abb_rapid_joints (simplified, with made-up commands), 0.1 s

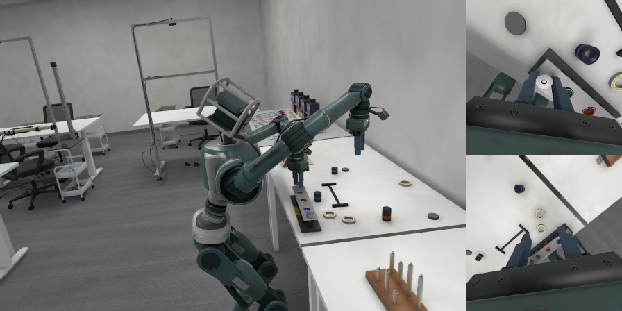R joints 137 31 -117 65 -54 106 65, 499 -245 328, 1 1 -100, -57 -82 -1, 49. L joints 102 28 -92 120 -79 88 115, 336 59 84, -1 0 -100, 40 -92 -1, 29. Torso joints 320. Base. Camera 13 -1384 747, 2 95 -32, 99 -6 -11
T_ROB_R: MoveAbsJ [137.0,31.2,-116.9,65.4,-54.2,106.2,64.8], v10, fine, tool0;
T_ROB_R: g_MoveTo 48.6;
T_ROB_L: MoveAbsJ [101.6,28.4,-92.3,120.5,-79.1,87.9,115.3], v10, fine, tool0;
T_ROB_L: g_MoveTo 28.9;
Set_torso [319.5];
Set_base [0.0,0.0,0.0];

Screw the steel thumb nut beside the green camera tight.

T_ROB_L: MoveAbsJ [99.7,28.7,-90.3,120.5,-80.0,89.3,89.4], v80, fine, tool0;
T_ROB_L: g_MoveTo 22.9;
Set_base [-0.1,-0.1,0.0];
